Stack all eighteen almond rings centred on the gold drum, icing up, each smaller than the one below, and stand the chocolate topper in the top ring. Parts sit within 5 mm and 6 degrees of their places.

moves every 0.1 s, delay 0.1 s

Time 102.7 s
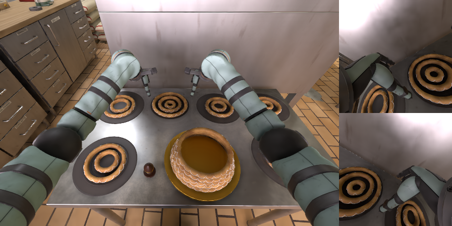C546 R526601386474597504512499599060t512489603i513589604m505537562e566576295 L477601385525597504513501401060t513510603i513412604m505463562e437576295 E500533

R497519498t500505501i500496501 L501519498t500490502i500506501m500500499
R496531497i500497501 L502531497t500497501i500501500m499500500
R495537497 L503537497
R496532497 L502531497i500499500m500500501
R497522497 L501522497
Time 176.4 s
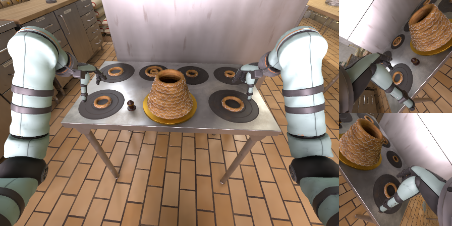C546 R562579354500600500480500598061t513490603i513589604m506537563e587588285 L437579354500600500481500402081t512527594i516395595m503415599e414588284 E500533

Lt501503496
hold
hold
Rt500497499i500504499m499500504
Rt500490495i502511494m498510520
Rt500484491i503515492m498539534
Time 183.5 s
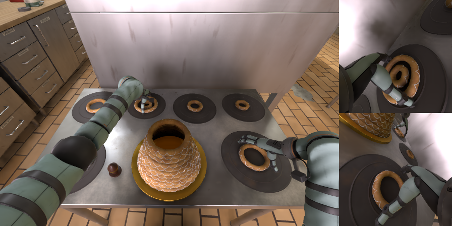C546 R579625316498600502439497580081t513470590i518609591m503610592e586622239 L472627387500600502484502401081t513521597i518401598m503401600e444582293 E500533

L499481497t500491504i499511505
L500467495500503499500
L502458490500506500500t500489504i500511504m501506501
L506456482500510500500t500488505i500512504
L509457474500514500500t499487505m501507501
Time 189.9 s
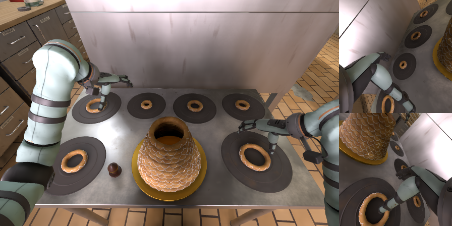C546 R568601316498600502431497573081t513488603i517590603m503591605e601609252 L456584348501600502449502414081t513530591i518391592m503392593e417592283 E500533

R513512499500502500500t500487492i500514491m500511492 L484508511500499500500t500496503i499505503m500502501
R519522500500504500500t497485489i500516489m500513491 L474513519500494500500i500502501m500502502
R522530500500506500500t500489493m500511492e478520484 L467517525500487500500t500499500i500502501m500500501
R517535500500507500500t501495495m500508494e470522484 L464519527501483500500t500501500i500500501m500501501
R511537500500506499500t501498497m500504497e469519486 L465518526501482500500t499500500i500501501
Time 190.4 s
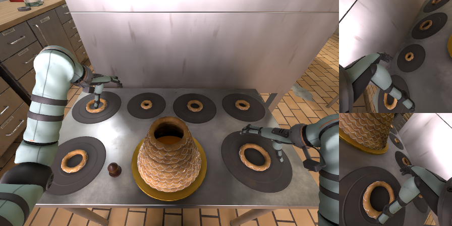C546 R577613316498600502437497577081t512471592i518608591m503607594e596615245 L443591358501600501460502408081t513526593i518396595m503394595e416592282 E500533

R505529499500504499500e474514490 L466517525501482501500t500497502i500503501m500502500
R501519498t500499499e483508495 L467517525501481501500t500500499i500500499m501500500
R500509499500500499500e491503498 L467517525501481501500t500500501m500500501
L467518525501481501500t500501500i500498499
L466520525502481501500i500499500
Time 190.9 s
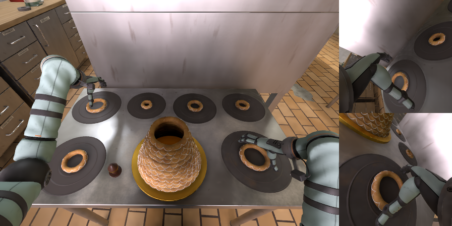C546 R579625316498600502440497580081t513470590i518609591m503609592e585622239 L425602373500600502494502400081t513526594i518397594m503395596e416591283 E500533

L466524525502482500500
L473531520501487500500
L481536513501492501500
L490532506
L497522501
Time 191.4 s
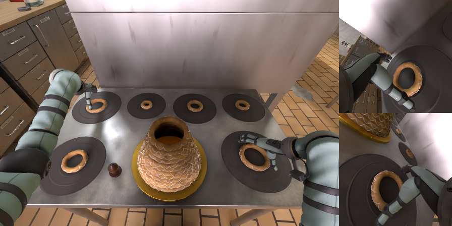C546 R579625316499600502440497580081t513470590i518609591m503609592e585622239 L410619384500600502518502402081t513526594i518396595m503395596e416585286 E500533

L500511499
hold
R500499499
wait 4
R500499500 L501498499
hold
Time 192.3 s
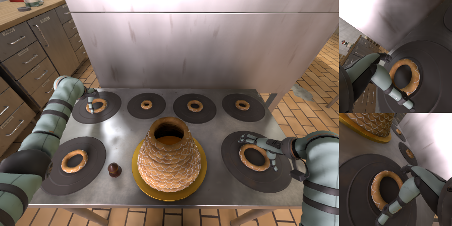C546 R579625316499600502440497580081t513470590i518609591m503609592e585622239 L410624384499600503519503402081t513526594i518396595m503395596e417586286 E500533

R500498500
hold
hold
R501503498t500505504i500493505m500495504
R501506497t500510508i500488509m500489509
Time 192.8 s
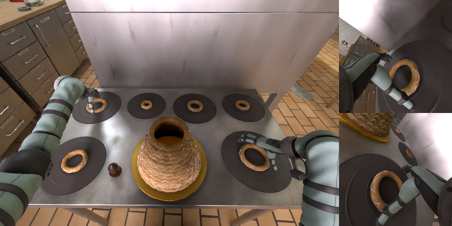C546 R579625317499600502440497580081t513470590i518609591m503609592e585622240 L410624384499600503519503402081t513526594i518396595m503395596e417586286 E500533

R500504498t500511508i500487509m500488509
R500500499t500508506i500488508m500487508
Rt500505503i500494504m500494504
Rt500504502i500494503m500494503
Rt500501501m500498500
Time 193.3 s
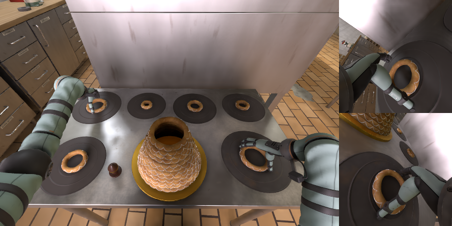C546 R579627316499600502440497580081t513481599i517595601m503595603e584623239 L410624385499600503519503402081t513526594i518396595m503395596e417586286 E500533

Rt500508502i500487503m500493500
Rt501521506i500480504m500489501
Rt501525506i500480504m500490501
Rt501527506i499477505m500485503
R500498499t501531505i499475505
R501491499t500531505i499475505m500485503
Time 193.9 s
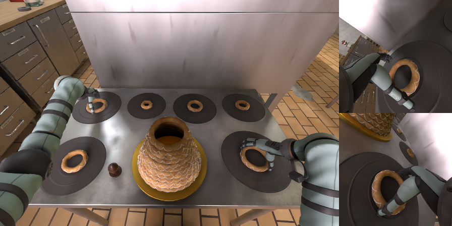C546 R579627316498600503440497580081t513484600i518590603m503591603e584623239 L410624385499600503519503402081t513526594i518396595m503395596e417586286 E500533

R500481499
R497469499500499500500t499527505i500477505m500487502e519489514 L501497498
R493460499500497500500t499523504i500480504m501489501e525484518
R484456498500494500500t498518504i500483504m501491501e528479522
R475457498500492501500t498513503i499489503m500494501e526476525
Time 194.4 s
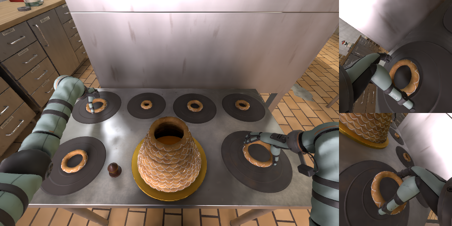C546 R577614316499600502438497579081t514484601i518588604m503589605e592618243 L410624384499600503519503402081t513526594i518396595m503395596e417586286 E500533

R469459498500492501500t498508502i499493503m500495501e521475527
R466461498500491501500t499505501i499494502m500496501e516473530
R464462498500490501500t499502500i500495502m500496501e511471533
R464462498500490501500t499501499m500496500e506470535
R463463497500490501500t499503500m500495500e500470536
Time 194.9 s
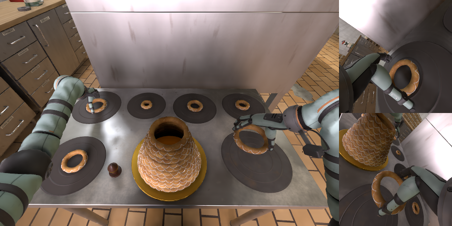C546 R561593316499600502426498568081t513483600i518590604m503591605e604603258 L410624384499600503519503402081t513526594i518396595m503395596e417586286 E500533

R461466497500489501500t500509503i500492503e493472536
R457471498500489501500t500516505i499489503m500493501e484476535
R453477498500490501500t500523506i499485504m500491501e476481534
R451484497500490501500i499483504m500490501e469489530
R450491497500490501500t499519504i499484504e464495526
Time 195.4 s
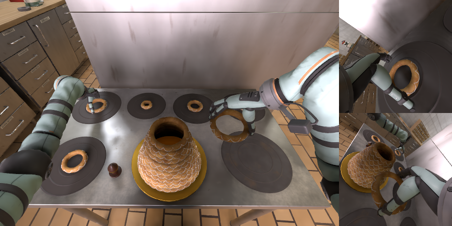C546 R538577315499600501415498552081t513484601i518590604m503591605e600588278 L410624384499600503519503402081t513526594i518396595m503395596e417586286 E500533

R448495498501490501500t499516503i500486503m501491501e460499522
R448498497501491501500t499513503i500488503e457502518
R451499497500493501500t499511502m501492501e457503514
R455500497500494501500e460503510 L500498498
R467502497501496501500e469506504
